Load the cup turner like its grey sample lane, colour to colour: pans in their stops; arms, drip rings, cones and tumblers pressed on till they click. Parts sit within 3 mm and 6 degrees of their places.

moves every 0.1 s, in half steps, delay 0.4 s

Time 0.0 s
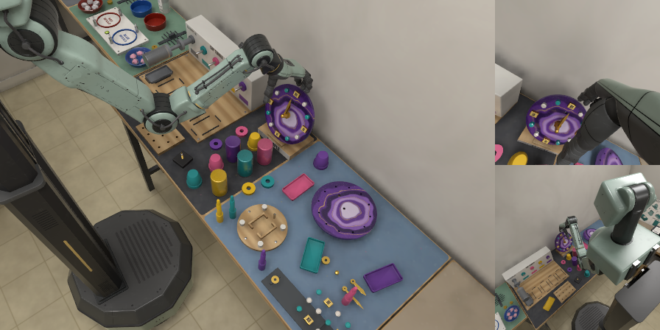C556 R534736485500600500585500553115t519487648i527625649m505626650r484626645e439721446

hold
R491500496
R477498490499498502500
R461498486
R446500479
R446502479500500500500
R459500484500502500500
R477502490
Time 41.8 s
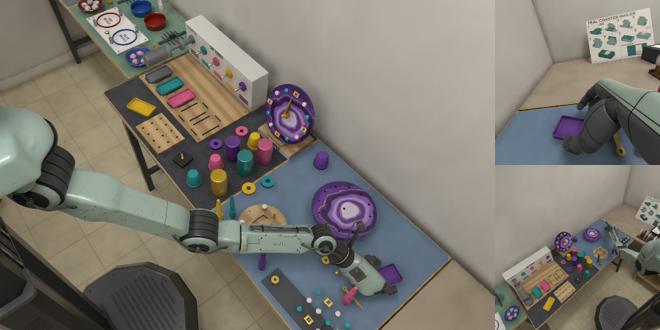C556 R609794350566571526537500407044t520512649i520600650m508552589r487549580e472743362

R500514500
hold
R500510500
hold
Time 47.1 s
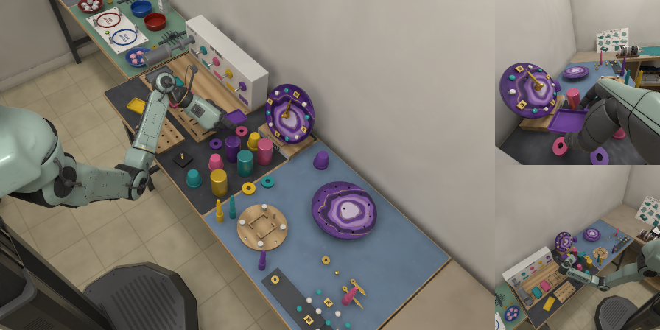C556 R483773489557573537554500416033t520520648i520592650m508553577r487551568e408762414

R470562520
R488550506
R497530500
R500512500502498501500
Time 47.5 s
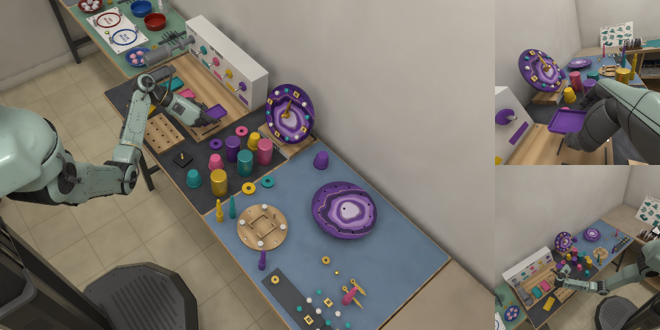C556 R467783500557571542559500419033t520520648i520592650m508553577r487551568e403762416

hold
hold
hold
R501500498
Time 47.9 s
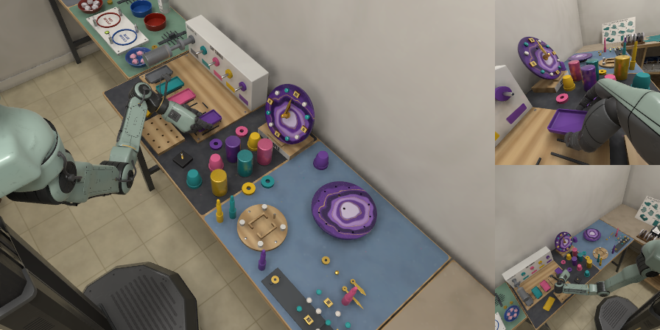C556 R463794503556570543561500421033t520520648i520592650m508553577r487551568e401762416

hold
hold
hold
R494510498500504500500t502516498i501485498m500501499r500501500
R491522496501506498500
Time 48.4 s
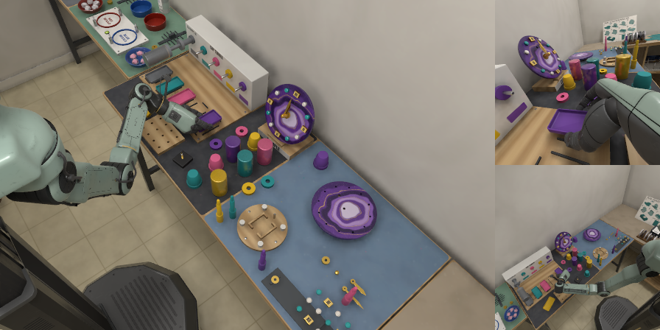C556 R463794503556570544561500421033t520520648i520592650m508553577r487551568e401762415

R492524497
R498518499
hold
hold
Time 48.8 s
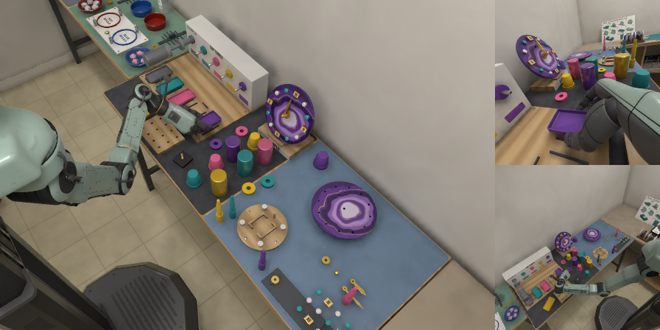C556 R462796502557570543559500419034t520520649i519592650m508554576r487551568e401762416

R500504500
hold
hold
Rt500512499i501488499
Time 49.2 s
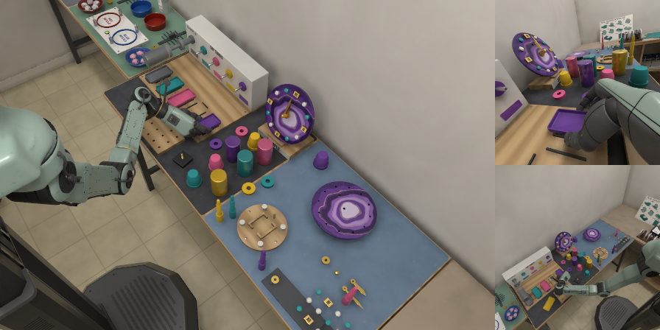C556 R462798502558570543559500419034t521520649i519592650m508554576r487552568e400762416

Rt500504500i500496500
Rt500499500i500501500
hold
Ri500501500
Rt500499500i500501500
Rt500497500i500503500
Rt499493500i499507500m500499504r500499503
Rt498493500i499508500m500498508r500499506
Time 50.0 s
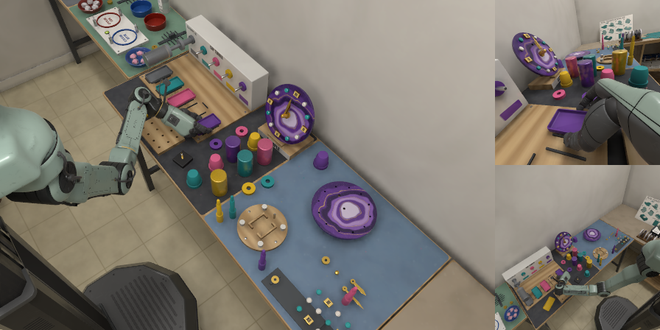C556 R462799502558570543559500419036t521518649i519593650m508554576r487552568e400762416

Rt499496500i500508500m500498509r500499506
Rt499500500i500506500m500500508r500499507
Rm500500506r500499506
R500498500i499500500r500498505
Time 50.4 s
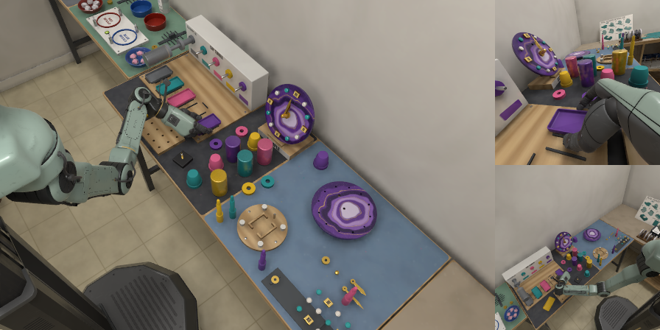C556 R462799502558570543559500419042t521514649i520597650m508553578r487551569e400762416

R500482500t499505500i500496500
R499466502t500510499i501489500m500500498r500500498
R494464505494492501500t501516498i502484499m500500496r500500496
R484472511487480500500t500496500i500501500m500500501r500500501
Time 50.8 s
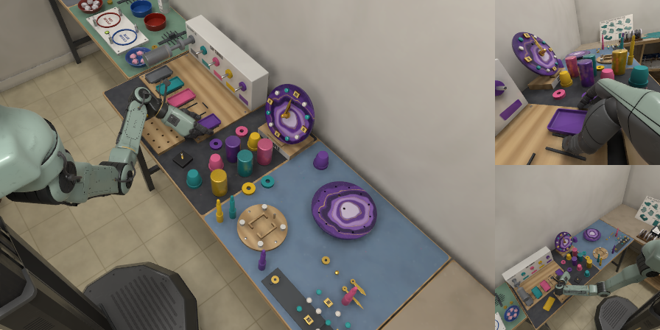C556 R462799502558570543559500419047t521512649i520604650m508552588r487549578e400762415

R475482514480470503500
R468488519478462503500
R463490522473456502500
R459492522473454502500
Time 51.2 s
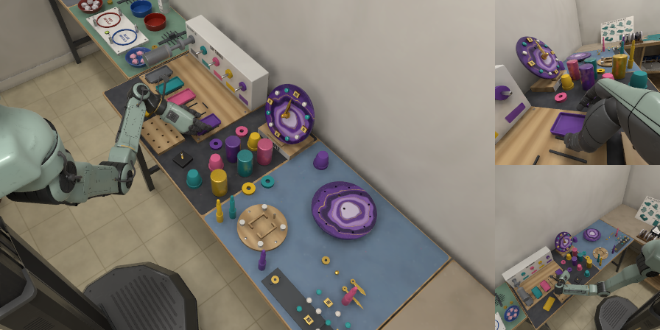C556 R461792503555572543563498422028t520524648i521591649m508552586r487549576e400763415

R455494524473454502500
R455496524473452502500
R454496525473452502500
R452494524474452501500
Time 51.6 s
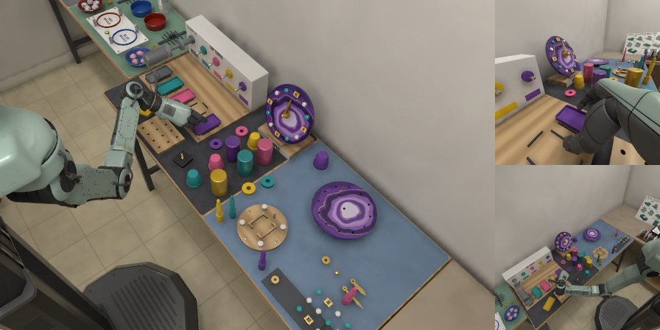C556 R454790507542580543581489442044t520513649i520600650m508552589r487548580e398764412

R449494524476452499500
R448496526477452500500
R444496528479450502500
R441496529479450502500
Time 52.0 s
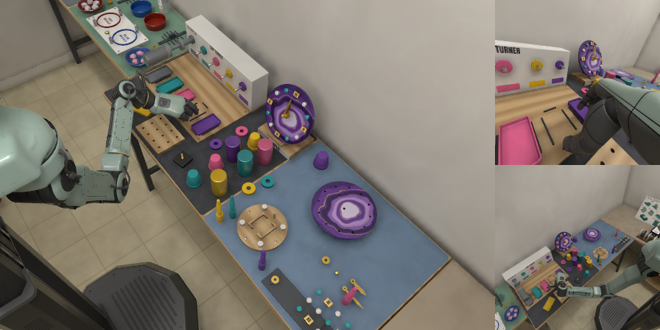C556 R441789513524590536597481483044t520513649i520600650m508552589r487548580e396766409

R438496526477450500500
R435496527479450502500
R434498525482450501500
R432500524482450501500
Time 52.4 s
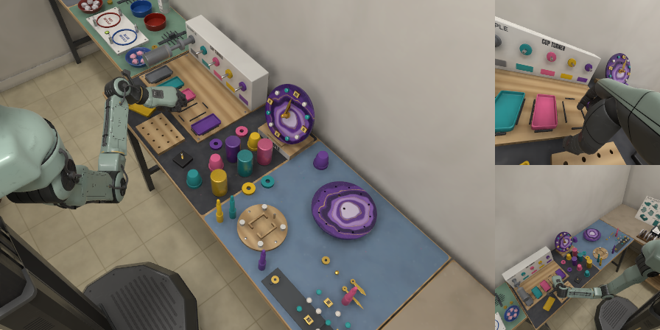C556 R429789518512596526596482523044t520513649i520600650m508552589r487548580e395765410

R428502523482448501500
R429504522483450502500
R438508516486458502500
R450512510489468502500
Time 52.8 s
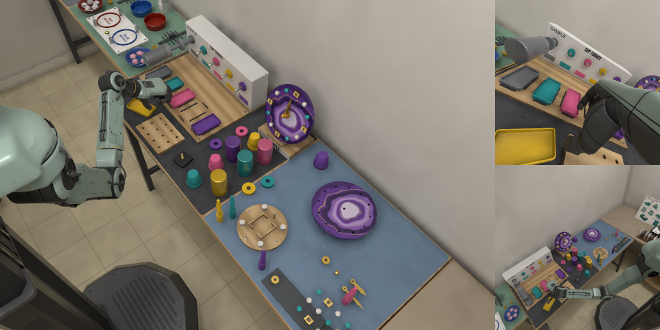C556 R414788524504599513579488560044t520513649i520600650m508552589r487548580e393763414

R469520504493480502500
R489524502
R500518500500498503500
hold
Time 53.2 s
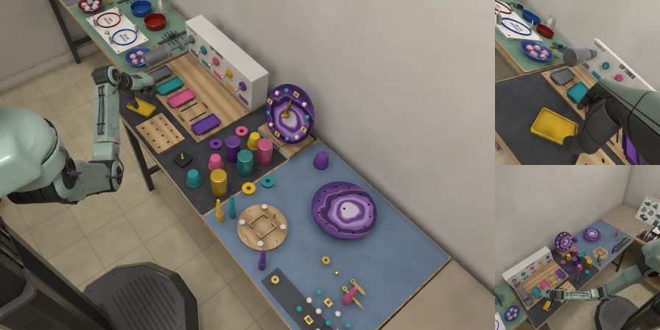C556 R399790528501600502554498584044t520513649i520600650m508552589r487548580e391761418

R500500500500500500500
hold
hold
hold
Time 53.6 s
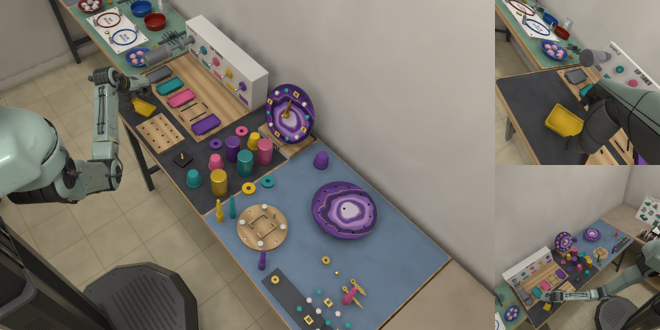C556 R396794528500600500548500588044t520513649i520600650m508552589r487548580e392761417

R500514500
R500528500
R500530500
R500524500
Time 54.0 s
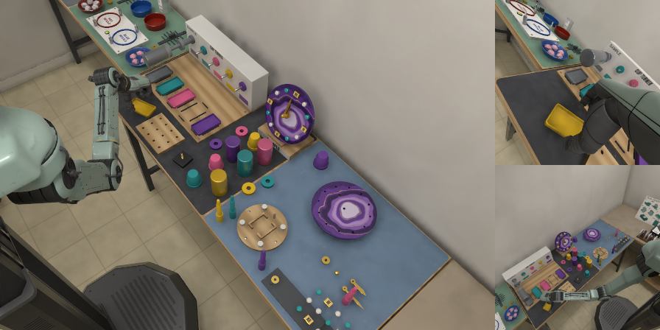C556 R396794528500600500548500588044t520513649i520600650m508552589r487548580e391761417

R500516500
hold
hold
hold
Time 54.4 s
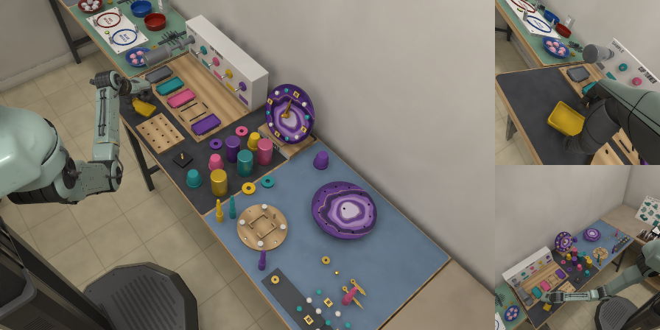C556 R396798528500600499548500587044t520513649i520600650m508552589r487548580e392762416

Rt500504500i500496500
Rt500507500i500493500
Rt500510500i500490500
Rt500501500i500498500
Rt500504500i500496500m500500499r500500499
Rt500510499i501490499m500500496r500500496
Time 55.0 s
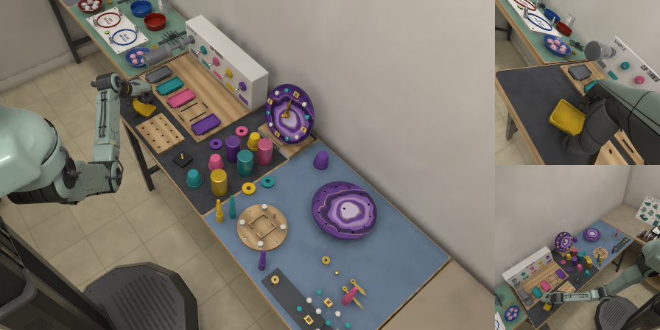C556 R396800528500600500548500587041t520514649i520598650m508552589r487548580e392762416

Rt501515498i502485498
Rm500500496r500500496
R500492500t502516497i502484497m500500496r500500497
R500478500t501516498m500500496r500500497
R507464500500494500500m500500496r500500497
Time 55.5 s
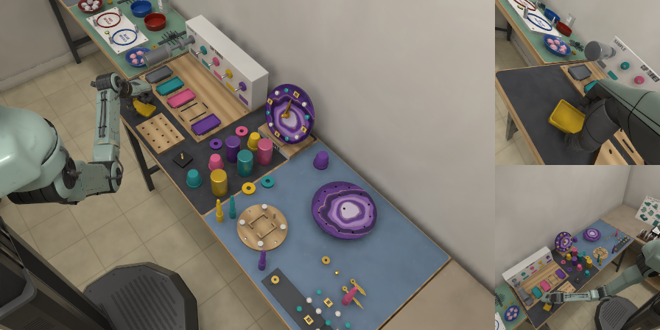C556 R396800528500600500548500587033t519520649i520592650m508552587r487548577e392762416

R519458502497484500500m500500496r500501497
R538460503496470499500
R556464505494460498500i501485498m500500497r500501497
R572472504493454500500
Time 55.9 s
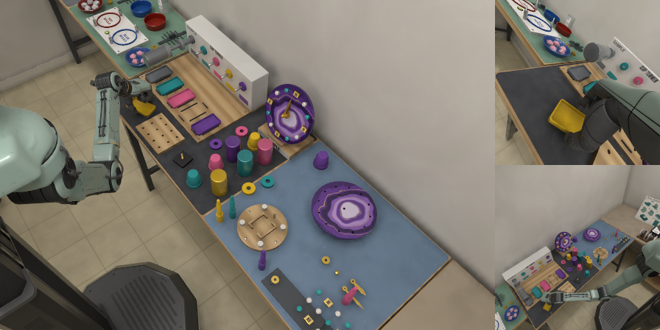C556 R396797528500600500548500588033t520520649i520591650m508552582r487548573e392761417

R583480502493450500500m500501498r500501498
R592488497496448499500
R598494493497450500500m500501499r500502499
R597500487497450500500
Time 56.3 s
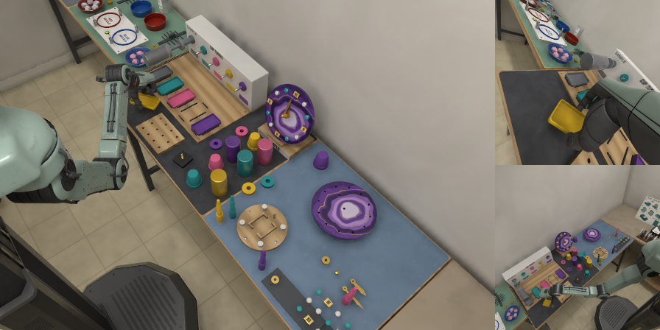C556 R406789529502600496525503597033t520520649i520591650m508552578r487550570e400759420

R596502485499450502500
R590504483502450504500
R581504478505452506500
R566508479505458506500
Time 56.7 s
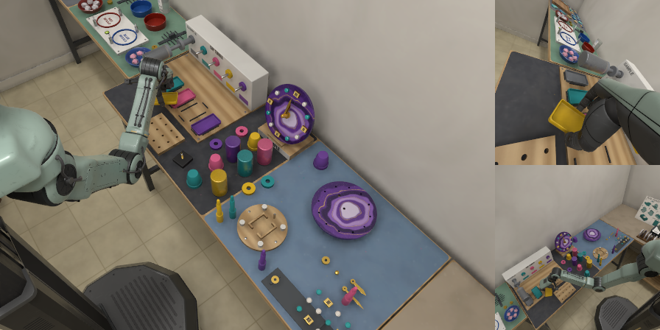C556 R426787528504600494486507599033t520520649i519592650m508553576r487551568e414754424

R546512482505466506500
R526518489505478504500
R511528496502490501500
R503524500
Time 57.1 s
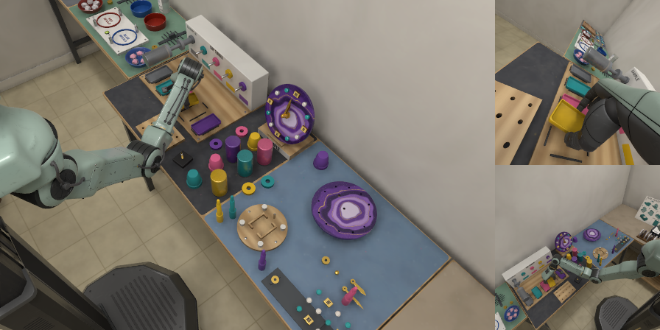C556 R445788524503600498451503587033t520520649i519592650m508554576r487552568e428748426

R500510500
hold
hold
hold
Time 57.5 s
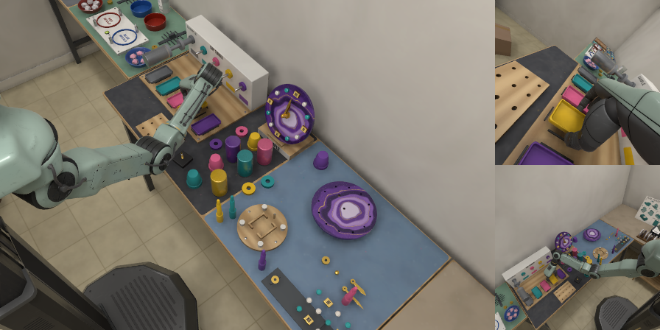C556 R450793522500600500438500579033t520520649i519592650m508554576r487552568e432746426

hold
R500512500500498500500
R500522500500496500500
R500522500
R500516500
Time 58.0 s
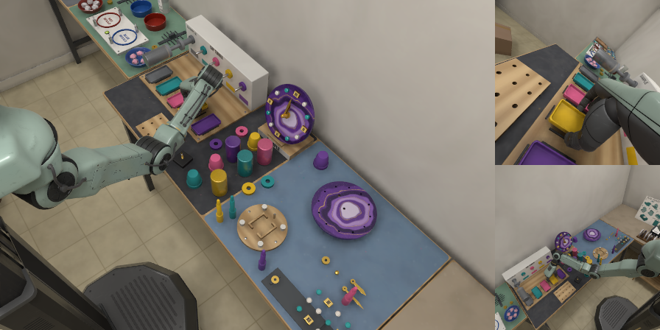C556 R450793522500600500439500579033t520520649i519592650m508554576r487552568e431746426

R498510499
hold
hold
hold
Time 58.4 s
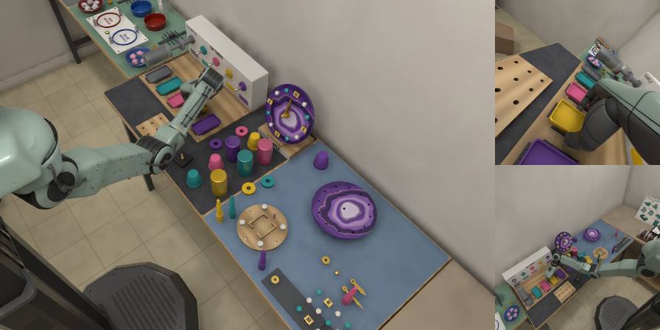C556 R450797522500600500437500578033t520520649i519592650m508554576r487552568e432746426

hold
Rt500508499i502492499
Rt501500500i500499500
Rt500499500i500501500
hold
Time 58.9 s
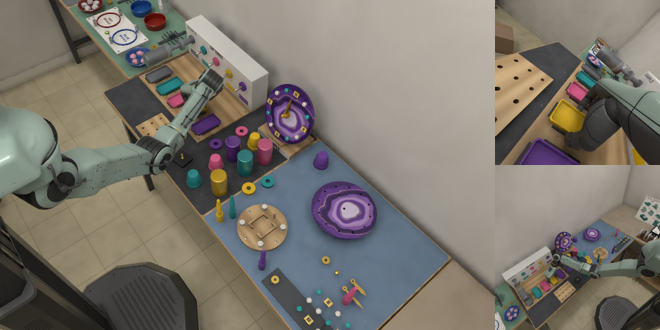C556 R450798522500600500437500578033t520520649i519592650m508554576r487552568e431746426

Rt499500500i500501500
Rt500499500i500502500
Rt500495500i500506500m500500501r500500501
Rt500493500i500508500m500499506r500498505
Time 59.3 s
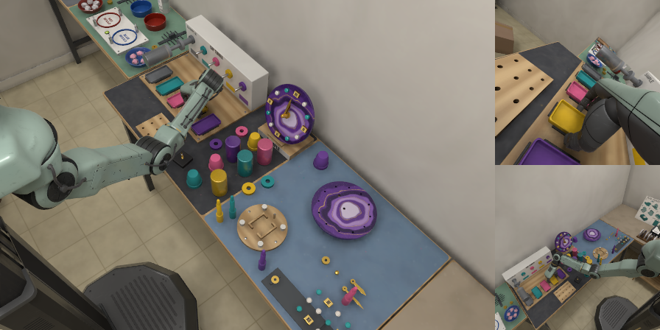C556 R450798522500600500437500578036t520518649i519593650m508554576r487552568e431746426

Ri501508500m500500507r500497508
Rt500498500i501504500m500500507r500497508
R500494500m500500507r500499506
R500482500t500501500i500498500m500499506r500500504
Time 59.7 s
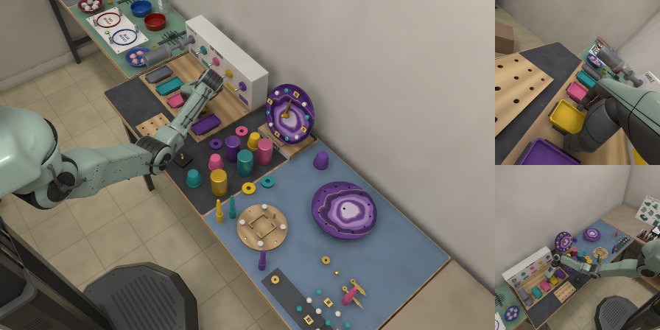C556 R450798522500600500437500578043t520514649i519598650m508553578r487551569e431746426

R502470497
R503466490500502500500i500498500
R504472485m500500501
R506484482497502500500
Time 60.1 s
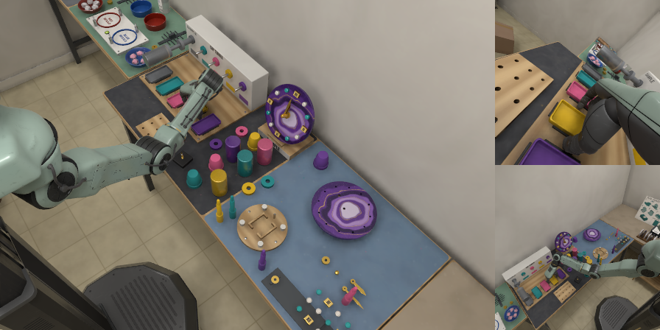C556 R450797522500600500437500578047t520512649i520602650m508553586r487548578e431746426

R506494485497502500500
hold
hold
hold
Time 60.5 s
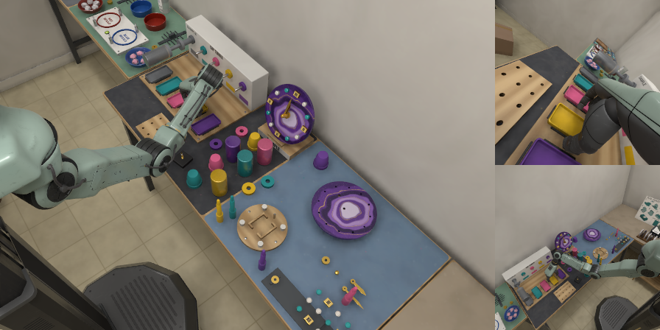C556 R451790519500600500438501579045t520512649i520600650m508552589r487549579e431748425

Ri500501501m500500501
Rt500494501i502507502m499501514
Rt500485501i506513502m498517541
Rt500479499i507520499m499544554
Rt500482498i508517498m501568542
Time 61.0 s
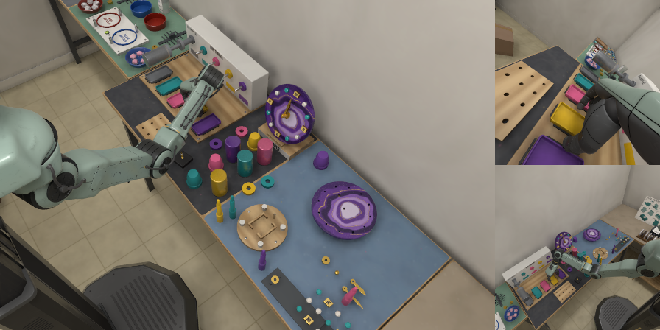C556 R451791518500600499439501579045t520512649i520600650m508552590r487549579e432748424

Ri506510498m502549520
Rm502531502
Rm501512499
Rm500507499
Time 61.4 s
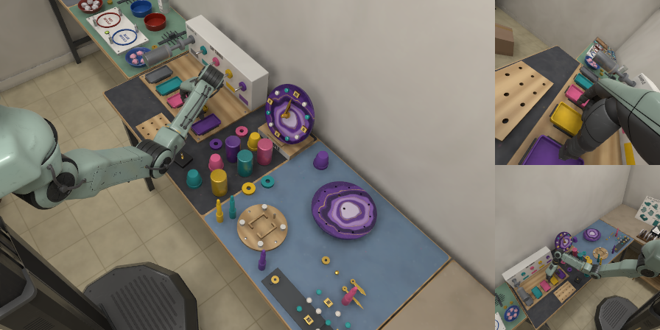C556 R451791518500600499439501579097t520491649i527622650m507594647r487549579e432748424

hold
hold
hold
hold
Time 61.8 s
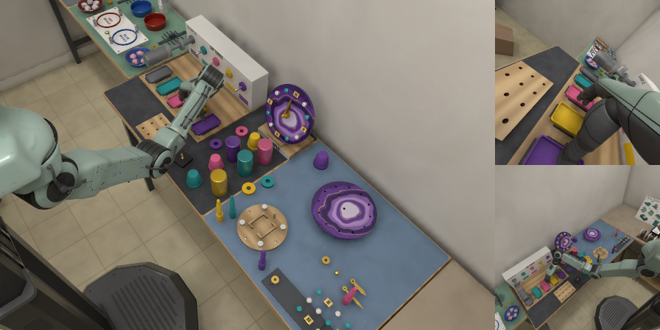C556 R451791518500600499439501579115t520487648i531625649m508625650r487549579e432748424

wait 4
R504488488500502500500t500505501i500497501m500499500
R509478472500506503500t500509501i500494501m500496500
R521470446500512503500t500511501i500491501m500492500
R531466421500518503500t500511500i500490500m500490500
R539466404502522504500t500511500i500490499m500489500
R541466398502522504500t500511500i500491500m500490500
R542466394502524501500t500511500i500491500m500490500
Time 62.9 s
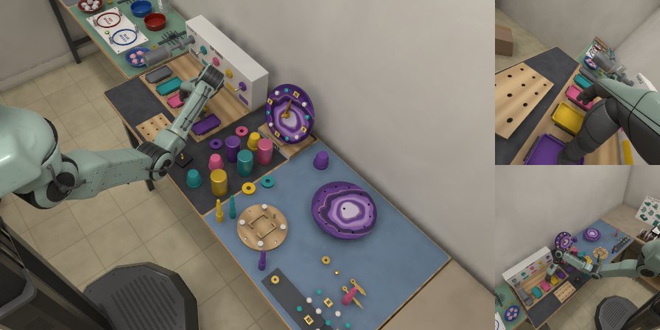C556 R452787514499600499441500581108t520494649i531620650m508623650r487549579e432752419

R542466394503524500500t500511500i500490500m500489500
R540466393503524500500t500511500i500490500m500489500
R540466393503526500500t500510500i500490500m500489500
R540468393504528498500t500508500i500489500m500489500
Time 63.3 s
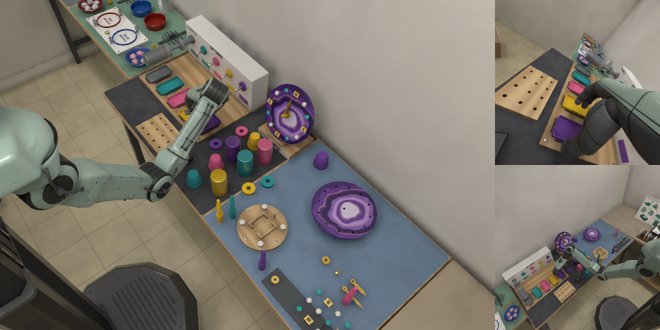C556 R461779493498600502456497590081t520508649i531607650m508609650r487549579e431761404

R539468394502530497500t500508500i500489500m500489500
R537468393502530497500t500507500i500494500m500489500
R537468393504532498500t500502500i500495500m500495500
R539470392504534498500t500503500i500496500m500496500
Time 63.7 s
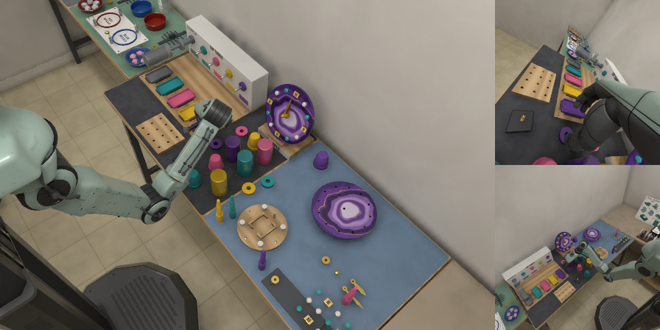C556 R470772469500600507474493596054t520521649i531594650m508595650r487549579e430768390

R540472393502536497500t500502499i500496499m500498499
R540476393501538498500t500501500i500499500m500499500
R541480391503540500500t500501500
R542486394503540502500
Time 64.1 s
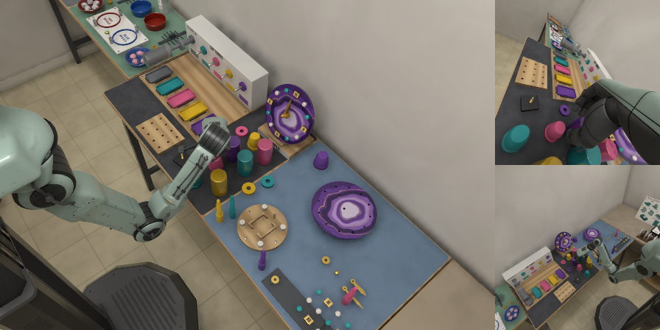C556 R478765445504599511498489599038t520528649i531585650m508584650r487549579e427771378

R538494399501538506500
R529506417498530506500
R520518440496522505500
R510528467496512505500
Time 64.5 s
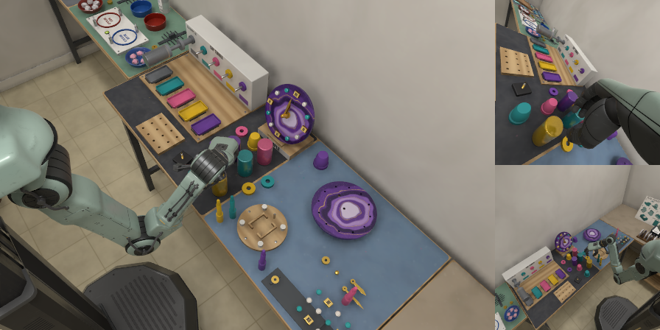C556 R487759422508599513527485595035t520529649i531583650m508583650r487549579e425773369

R502530487
R500518497
hold
hold
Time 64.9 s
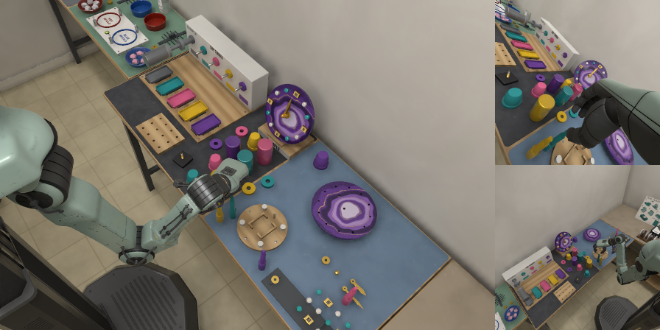C556 R492761406507599512545486588034t520530649i531583650m508583650r487549579e424774365

hold
hold
R500518500497500500500
R500538500
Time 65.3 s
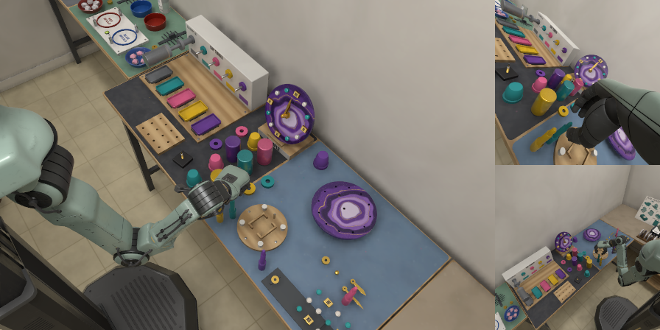C556 R492765405506599511547488588034t520530649i531583650m508583650r487549579e421774364

R500558500
R500572500
R500576500
R500572500
R498556499
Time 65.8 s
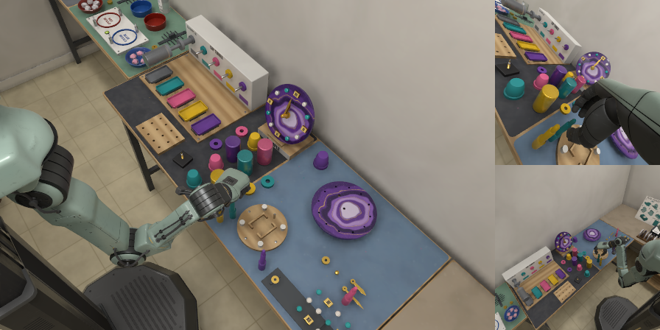C556 R492773404505599509547489588034t520530649i531583650m508583650r487549579e415776364

R498536499500502500500
R500516500
hold
R500500500
